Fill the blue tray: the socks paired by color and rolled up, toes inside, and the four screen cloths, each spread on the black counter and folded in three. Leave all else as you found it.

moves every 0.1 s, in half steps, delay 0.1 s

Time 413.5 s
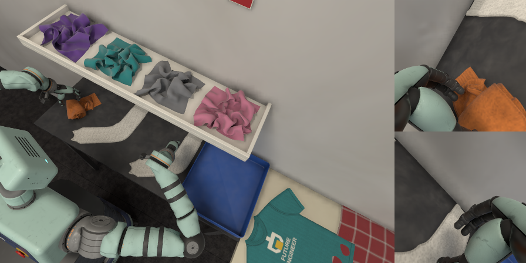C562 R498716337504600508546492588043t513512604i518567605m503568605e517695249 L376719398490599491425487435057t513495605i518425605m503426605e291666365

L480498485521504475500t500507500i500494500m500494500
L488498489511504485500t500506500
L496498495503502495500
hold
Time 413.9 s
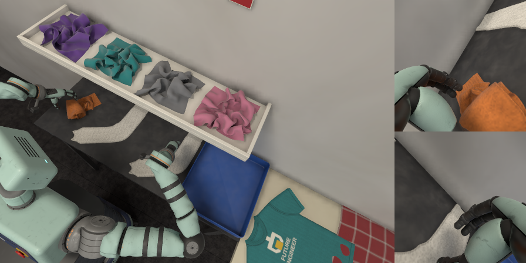C562 R498716337504600508546491588043t513512604i518567605m503568605e517695249 L373719395507600505422509438073t512503605i518418605m503418605e282668355

hold
L496508498507504489500
L492518496516508479500t500496501i500503501m500502500
L488520495519510476500t500499500i500502500m500501500
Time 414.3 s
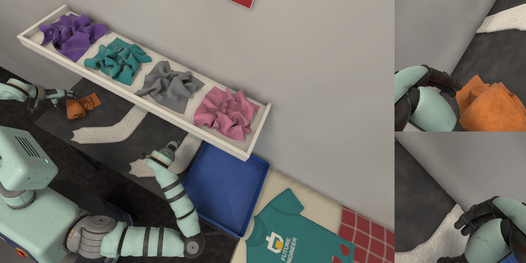C562 R498716337504600507546492588043t513512604i518567605m503568605e517695249 L373721396511599507422513439074t512504605i518417605m503418605e280668354

L488522495516510476500t500498500
L495530497515508480500t500496500i500503500m500501500
L499538498511502485500t500500499i500499500
L499540498510500487500i500499500
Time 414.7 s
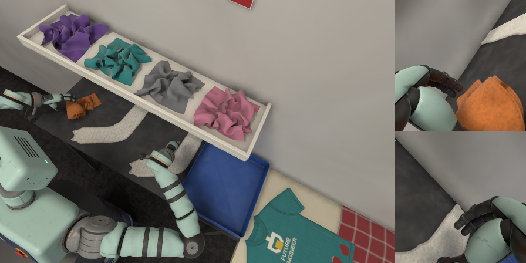C562 R498716337504600508546491588043t513512604i518567605m503568605e517695249 L371728396529594519422535448068t513500605i518420606m503419605e276669349

L499536498508502488500t500500499i500502500m500503500
L503522497t500497500i500504500m500504500
L507508502t500494500i500506500m500505500
L507504505500500503500t500493500m500505500
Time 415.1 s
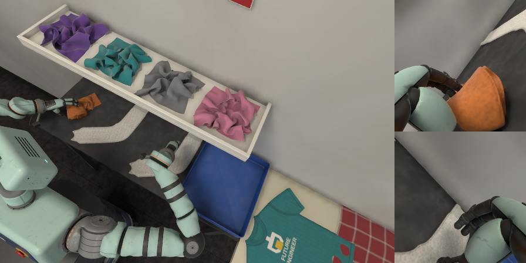C562 R498716337504600508546492588043t513512604i518567605m503568605e517695249 L372734396536591523424542450066t513500604i517422606m503421605e277671351

L509506508t501491501i500506500m500507500
L509506508502498499500i500505500m500505500
L509504508505498493500t501492501i500506500m500507500
L508506509506500492500t501489500i500510500m500510500
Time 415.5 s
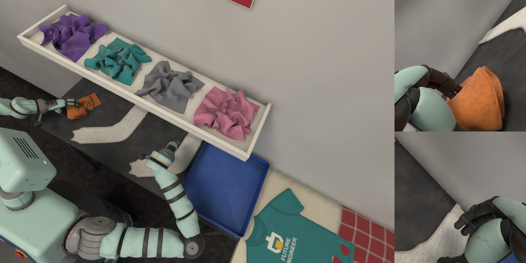C562 R498716337504600508546491588043t513512604i518567605m503568605e517696249 L373735396534591522424541449052t512493604i517429606m503429605e279671353

L509506508508500491500t501489500i500511500m500507500
L509506508507500489500t500490500i500512500m500510500
L509502505507500489500t499500500i500502499m500502499
Lt500498500i500503499m500503499
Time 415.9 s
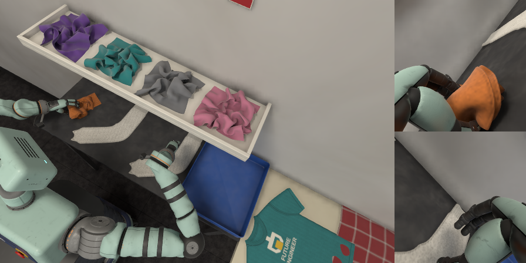C562 R498716337504600507546492588043t513512604i518567605m503568605e517696249 L374736397539589525426546451030t513480604i517438606m503437605e279672354

L503498500t500498500i500504499m500503500
Lm500504500
hold
Lt500498500
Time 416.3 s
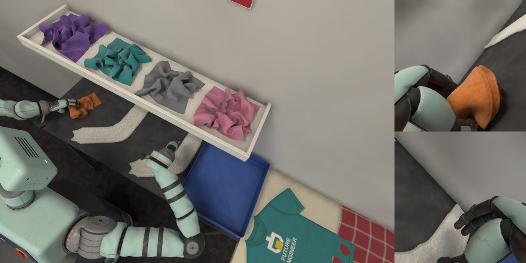C562 R498716337504600508546491588043t513512604i518567605m503568605e517695249 L375736398541587526427549452024t513478604i517441605m503441605e280672355

Li500503500m500502500
hold
L501498502501500502500t500497500m500503500
L501496502500500503500i500504499
L501496502497500505500
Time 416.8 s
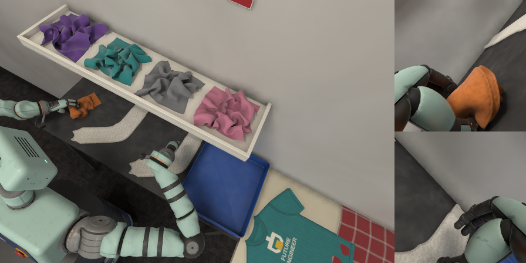C562 R498716337504600508546491588043t513512604i518567605m503568605e517695249 L375736398541587526427549452023t513478604i517442605m503441605e280672355

L501494502497500505500t500496499i500504499m500503499
L501494502497498505500
L501494502497498505500
L501492502495500509500
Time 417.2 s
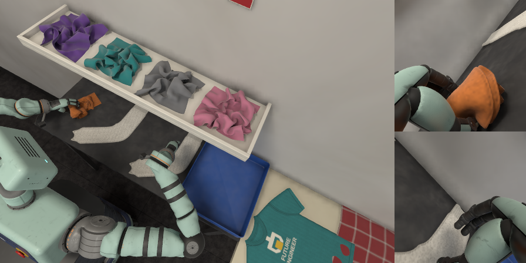C562 R498716337504600508546492588043t513512604i518567605m503568605e517695249 L375736398538590524426545450022t513477604i517443605m503443605e280672355

L505488503491500518500
L508484504485498523500
L507484502484498524500
L506484500484500524500i500503500
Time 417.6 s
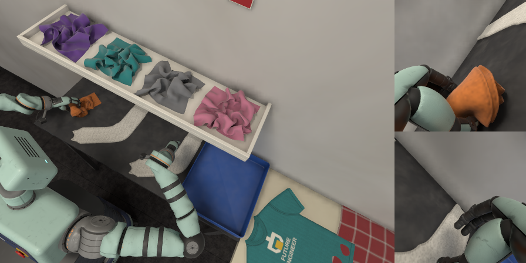C562 R498716337504600507546491588043t513512604i518567605m503568605e517695249 L376734399526595518422532447020t513476604i517444605m503443605e282670357

L506486500484500524500
L505486503482498525500
L509488505481498527500m500502500
L511490507479498528500t500497500i500502499
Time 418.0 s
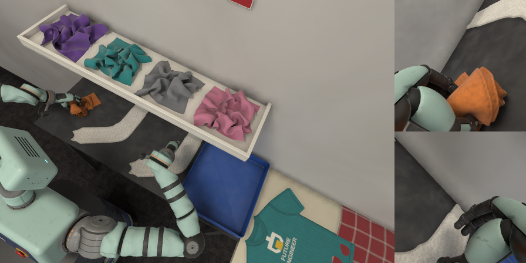C562 R498716337504600508546491588043t513512604i518567605m503568605e517695249 L377732400505600503418506443019t513476604i518445605m503444605e290666364

L511490507478498529500
L511488507480498530500
L511488507480498530500t500496499i500502500m500502500e564474533
L509490508480496530500
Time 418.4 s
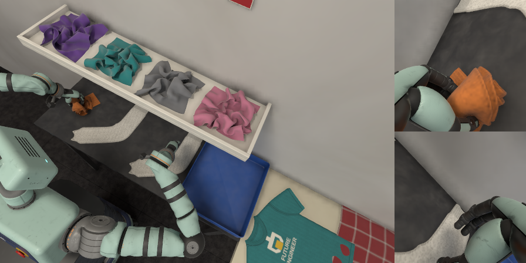C562 R498716337504600507546492588043t513512604i518567605m503568605e517695249 L379730401483598487420479443018t513476604i518446605m503445605e301662371

L511490507480496530500i500503500
L511494507479498528500
L511496509481498527500t500496499m501502499
L511498509482496525500i500503499
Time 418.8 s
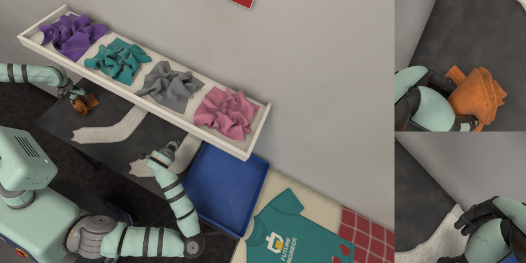C562 R498716337504600507546492588043t513512604i518567605m503568605e517695249 L380729402465590474428456447017t514475604i518446605m503445605e312659375

L511500509479496525500
L509502508479498525500
L511502507481498527500
L512500508482496525500
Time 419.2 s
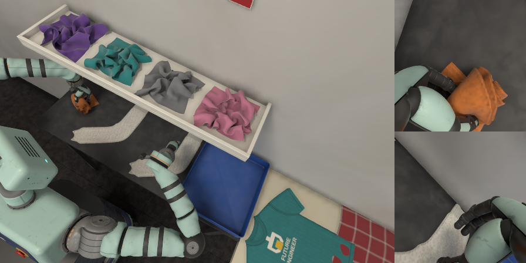C562 R498716337504600507546492588043t513512604i518567605m503568605e517695249 L383729404448574458441433455016t514475604i518447605m504446605e331659380

L511500509482496525500
L509502508484498521500e564532511
L507506505492498512500e539534512
L505508503497498505500e522528508
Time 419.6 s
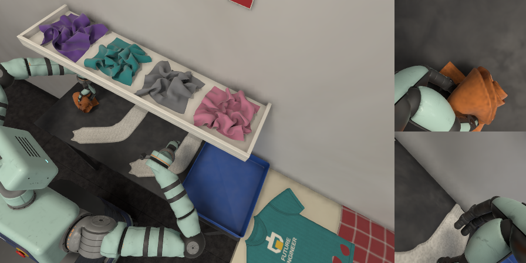C562 R498716337504600507546492588043t513512604i518567605m503568605e517695249 L385729406438559448454419463016t514475604i518447605m504446605e342662382

L505508503498498504500e518526506
L504504502
hold
L499498498
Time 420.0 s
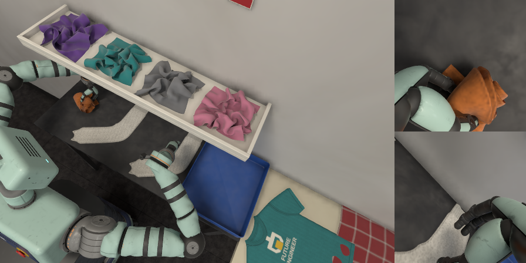C562 R498716337504600507546492588043t513512604i518567605m503568605e517695249 L387731407437556446457417464016t514475604i518447605m504446605e345667383

hold
hold
hold
hold
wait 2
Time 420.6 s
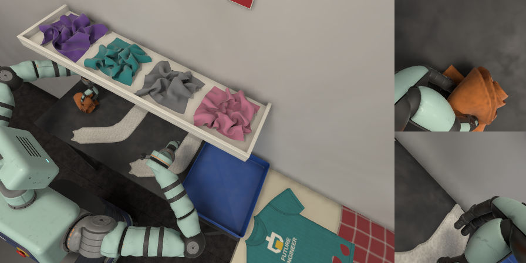C562 R498716337504600508546492588043t513512604i518567605m503568605e517695249 L387731407437556446457417464016t514475604i518447605m504446605e345667383

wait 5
L501496502502500496500
L503496503505500493500
L503498503505500493500t499499500i500499500m500499500
L504498505505500493500t499502500i500497500m500498500
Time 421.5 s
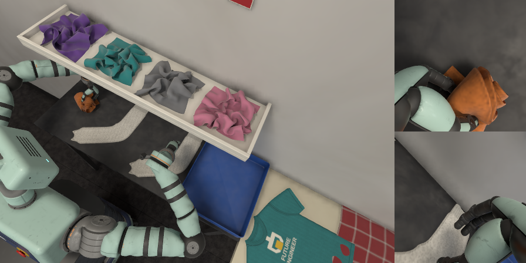C562 R498716337504600508546492588043t513512604i518567605m503568605e517695249 L388731408439560448454420462016t513475604i518447605m504446605e343667383

L506496508506500492500t499509500i500491500m500492500
L509496508508500491500t499504500i500496500m500497500
L509496508508500491500t500509500i500492500m499492500
L509494508508500491500t500503500i500498500m500497500
